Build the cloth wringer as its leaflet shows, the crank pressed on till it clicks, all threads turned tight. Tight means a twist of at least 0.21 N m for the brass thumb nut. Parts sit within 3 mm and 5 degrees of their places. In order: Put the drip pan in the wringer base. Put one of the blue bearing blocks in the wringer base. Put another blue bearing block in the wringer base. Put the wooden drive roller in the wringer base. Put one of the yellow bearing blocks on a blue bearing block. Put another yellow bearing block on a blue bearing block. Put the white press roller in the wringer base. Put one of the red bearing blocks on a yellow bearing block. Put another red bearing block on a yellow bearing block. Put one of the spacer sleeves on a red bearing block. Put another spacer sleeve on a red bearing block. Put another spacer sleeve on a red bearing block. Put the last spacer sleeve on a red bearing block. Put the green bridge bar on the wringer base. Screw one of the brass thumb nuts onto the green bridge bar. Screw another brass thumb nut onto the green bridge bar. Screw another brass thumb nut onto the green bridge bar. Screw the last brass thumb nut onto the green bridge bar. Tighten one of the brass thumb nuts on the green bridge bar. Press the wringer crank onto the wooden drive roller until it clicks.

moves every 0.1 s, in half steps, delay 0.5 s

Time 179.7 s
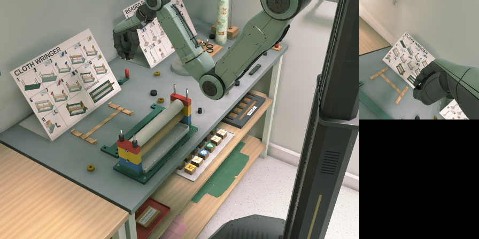C538 R451703606500600500409500541008t520542648i531569650m508569649r487552568e531707563

B493500500
B479500500
R504496499 B466500500
B459500500
B459500501
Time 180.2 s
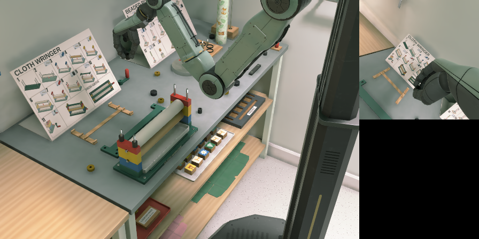C538 R451703606500600500407500537008t520543649i531569650m508569650r487552567e531706563

B465500501
B478500500
hold
hold
R493504501499500498500
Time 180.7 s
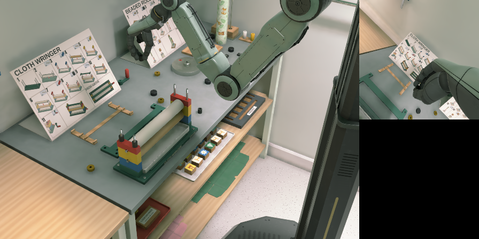C538 R467703602500600500407500537008t519543649i531569650m508569650r487552567e543706561

hold
hold
hold
R500500500
hold
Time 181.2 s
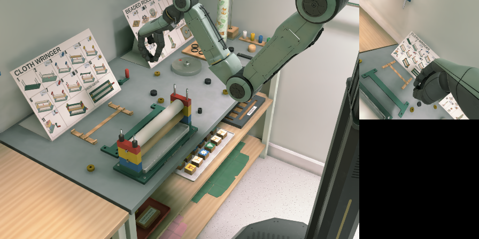C538 R474703600500600500407500537008t519543649i531569650m508569650r487552567e553706558

hold
hold
R506490498498508501500
R510486497497516503500
R522494492496522501500
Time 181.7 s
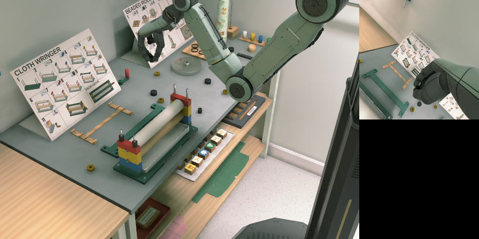C538 R474703600500600500407500537008t519543649i531569650m508569650r487552567e553706558

R538504486496528501500
R553518482495532504500
R560530478495532504500
R565540474494532502500
R567546475494532502500
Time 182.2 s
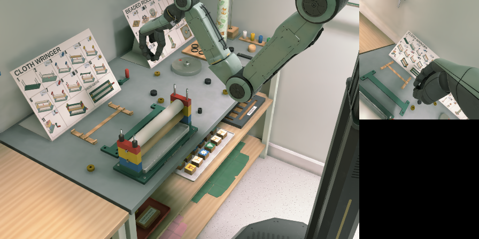C538 R475701600499600498411500545008t519543649i531569650m508569650r487552567e553706558

R566546476495532504500
R562546477495532504500
R554544481495532504500
R546540483497530503500
R529532488498524504500
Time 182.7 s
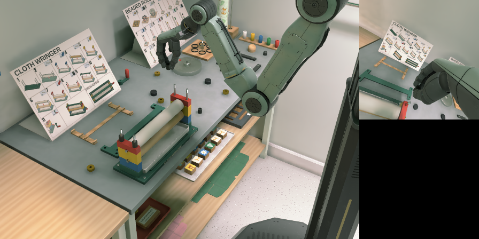C538 R491709594494600494428500570008t519543649i531569650m508569650r487552567e566714548

R513520494500516503500
R504510499500508500500
hold
hold
hold
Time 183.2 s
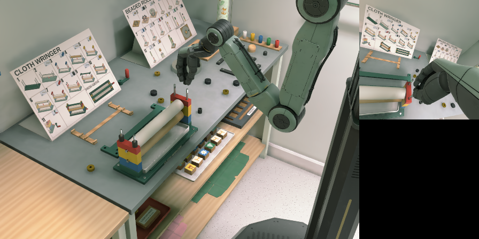C538 R506721588488599493452500588008t519543649i531569650m508569650r487552567e586719534

hold
R497502500500500494500t501509497m500495497
R496504498502502490500
R496506498
R497508500
R500510500
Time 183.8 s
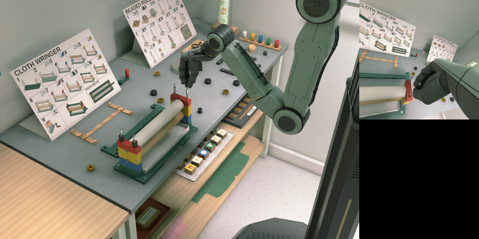C538 R507723588486599493457500590008t519543649i531569650m508569650r487552567e590720531

R503510500
R503508500
R500508500
R499510498
R499508498
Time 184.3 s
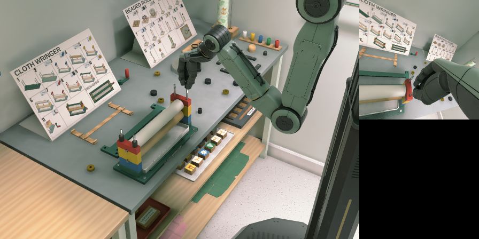C538 R506724588491599495458501591008t520543648i531569650m508569649r487552567e588719532

R500504500
hold
hold
R500526500
R500550500
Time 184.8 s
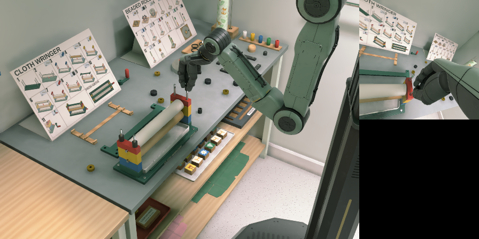C538 R506727588491599494458501591008t520543648i531569650m508569649r487552567e590720531

R502550499
R500536500
R500520500
hold
hold
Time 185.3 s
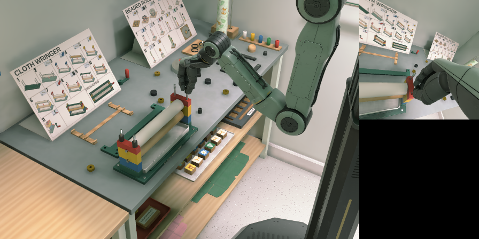C538 R506731588491599494458501591008t520543648i531569650m508569649r487552567e591720530

Rt500504498i500498499m500498499
R500500500t500499500i500499500m500499500
Ri500501500m500501500
hold
Rt500499500i500502500m500502500
Rm500502500
Rt500495500i500506500m500506500r500500501
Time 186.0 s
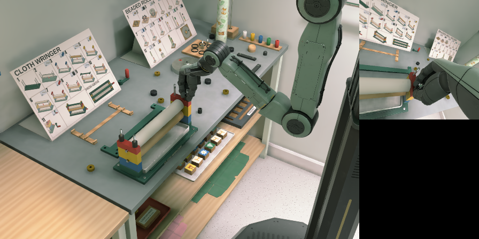C538 R506738588491599495458501591009t520541648i531569650m508569649r487552567e596720528

Rt500492500i500509500m500509500r500498506
Rr500497508
Rm500505501r500497508
R500494500r500499506
R500476500r500500504
R501452502
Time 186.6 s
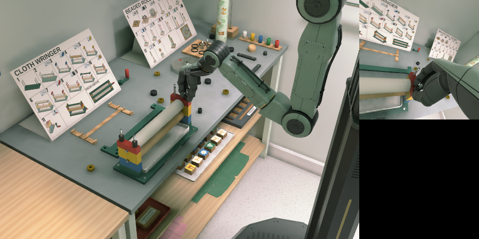C538 R506738588491599495458501591018t520537649i531574650m508574649r487552568e596720528

R504426507502498499500
R507420518500494497500r500500501
R518468540500490494500
R530524564504486492500
R534558568505484493500
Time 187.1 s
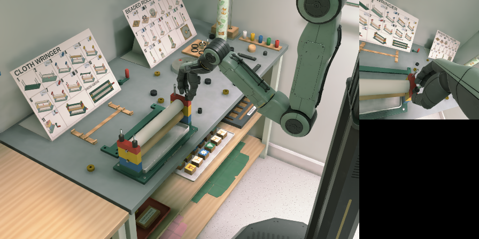C538 R506734588490599495458501591029t520532649i531580650m508581650r487548579e595720528

R534572565505484496500
R533578561506484495500
R529582556506486495500
R523588546505490496500
R518592534505492496500
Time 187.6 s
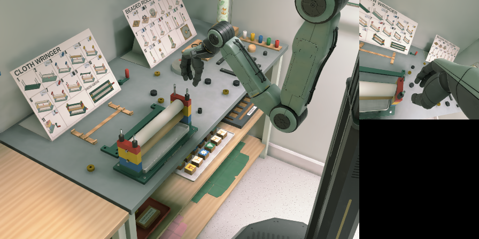C538 R511727598495600496450501586030t520532649i531580650m508581650r487548580e588719534

R512580521
R506562508
R501534502
hold
hold
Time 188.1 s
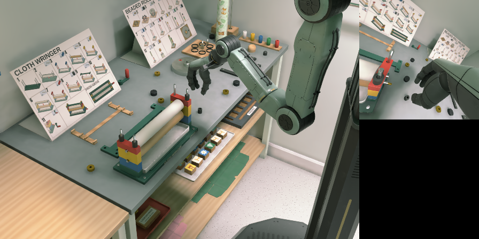C538 R519749614500600499439501579030t520532649i531580650m508581650r487548580e593720531

hold
R500520497
R500542497501500502500
R500550500
R498548501
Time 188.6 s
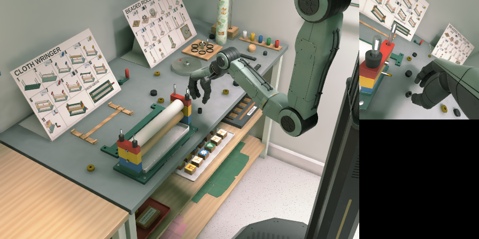C538 R520760616501600500438500578030t520532649i531580650m508581650r487548580e594720529

R500540500
R500528500
R500514500
hold
hold
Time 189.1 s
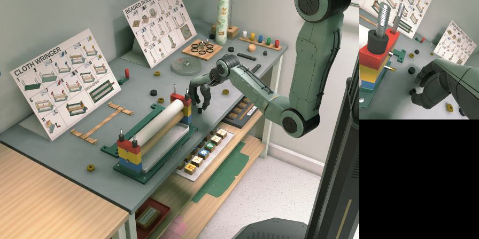C538 R520769615500600500438500578030t520532649i531580650m508581650r487548580e595720527

hold
Rt500503500i500496500m500496500
Rt500505500i500495500m500495500
Ri500495500m500494500
Rt500504500i500495500m500494500
Rt500504500i500495500m500494500
Rt500504500i500495500m500494500
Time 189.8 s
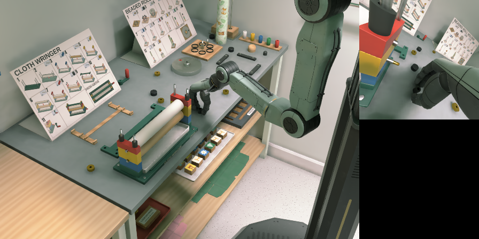C538 R520774615500600501438499578030t520532649i531580650m508581650r487548580e596720527

Rt500504500i500494500m500494500
Rt499504500i500494500m500494500
Rt499499500i500494500m500499500
Rt500504499i499499499m500498499
Rt501509497i499498498m499497497r500500497
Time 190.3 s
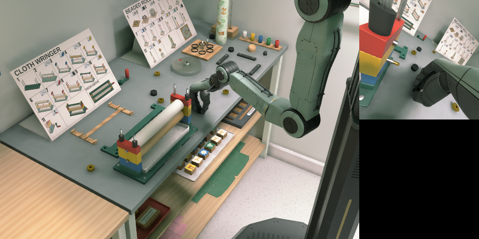C538 R520774615500600501438499578015t520538649i531573650m508572650r487548580e596720527

Rt502512496m499496497r500500496
Rt501508498m500497498
Rm500496499r500500497
Ri499496499r500500497
Rr500500497
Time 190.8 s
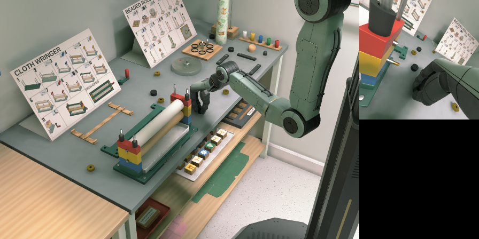C538 R520774615500600501438499578009t519539649i531566651m508567651r487548580e596720527

Rr500501497
R500488500m500496498r500501497
R500464500r500501497
R499438498t501508498r500501497
R496414498500498500500
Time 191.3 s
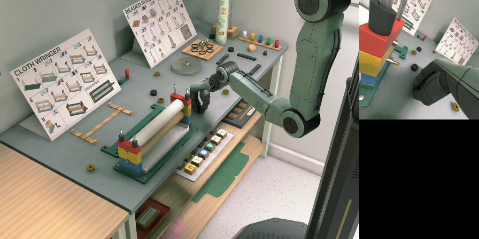C538 R520774615500600501438499578008t520541648i531568650m508567650r487549574e596720527

R493402495i499495498r500501498
R487400490t500510497m500495498r500502499
R479402484499498498500
R469404479
R459414469499498498500
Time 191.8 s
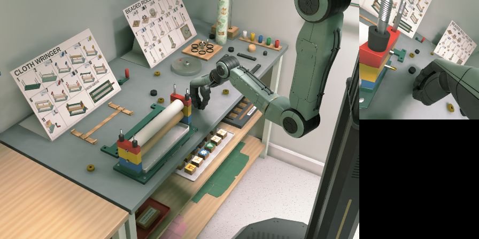C538 R520766615500600501438499578008t520541649i531568650m508567650r487550569e596720527

R445426460499496498500
R436438452497496500500
R429450447498496501500
R433466452500496500500
R447484461499496498500
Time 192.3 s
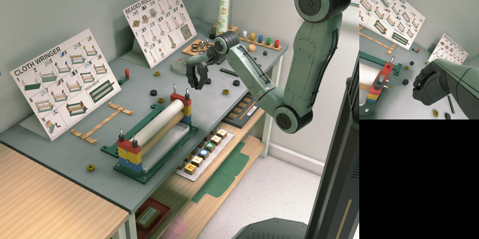C538 R516739612500600501437499577007t520541648i531568650m509567650r487552568e590720533

R468496475498496501500
R487500490
R499500498
hold
hold
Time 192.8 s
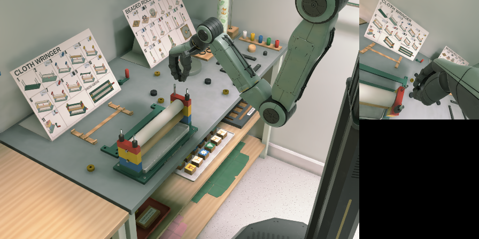C538 R499723599500600501434499575007t520541648i531568650m509567650r487552568e578718540

hold
R501502502500500497500
R503506503502500496500
R500508503
R500508500
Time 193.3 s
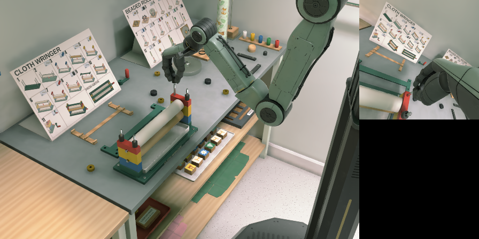C538 R494723596500600501433499574007t520541648i531568650m509567650r487552568e576718540

R500508500
R500508500
R500508500
R500510500
R502510499
R500508500
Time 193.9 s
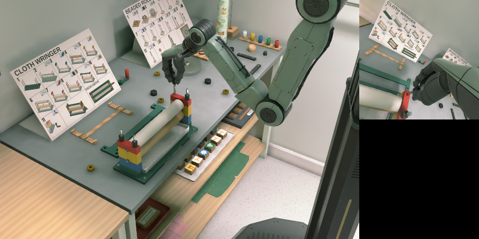C538 R494725596502600501433500574007t520541648i531568650m509567650r487552568e577718540

hold
hold
hold
R500526500
R500548500t502510497
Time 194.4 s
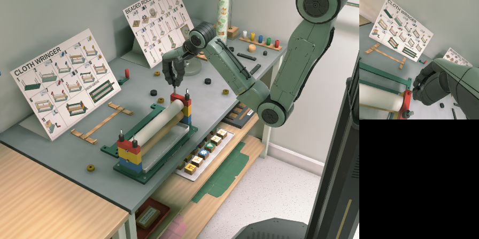C538 R495727596501600501433500574007t520541648i531568650m509567650r487552568e578718539

R500550500
R500538500
R500520500
R500506500
hold
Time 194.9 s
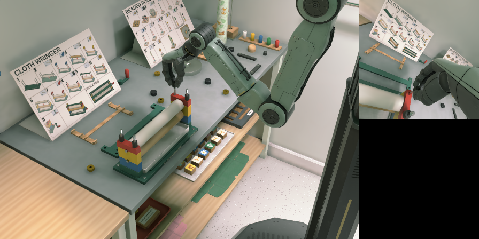C538 R494730596502600501433500574007t520541648i531568650m509567650r487552568e579718538

hold
hold
hold
R500502500t500507498i499497499m499497498
Rt500502500i500499500m500499500
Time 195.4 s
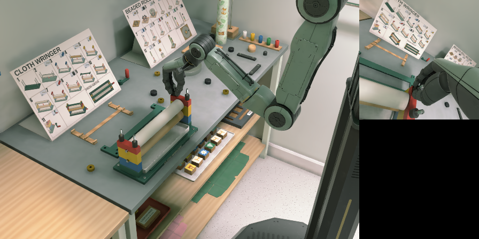C538 R494738596501600501433500574007t521541648i531568650m509567650r487552568e583719536

Rt500499500i500501500m500501500
hold
Ri500501500m500501500
R500500500t500499500i500501500m500502500
Rt500497500i500503500m500504500
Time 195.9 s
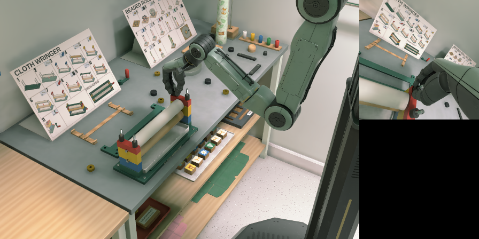C538 R494738596501600501433500574007t521541648i531568650m508567650r487552568e583719536

Rt500493500i500509500m500510500r500498503
Rt500491500i500511500m500512500r500497507
Rt499494500m500508500r500497508
Rt499498500r500499507
R500496500t499501500i499500500r500499505
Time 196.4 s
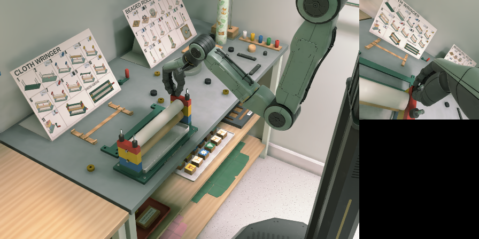C538 R494738596501600501433500574012t520539649i531570650m508569650r487552568e583719536

R500478500t500498500i499503500m500504500
R497458500t500494500i500507500m500507500r500500502
R478448495500496500500t500493500i500507500m500507500
R458452491500492500500
R442494486500488500500i500502500
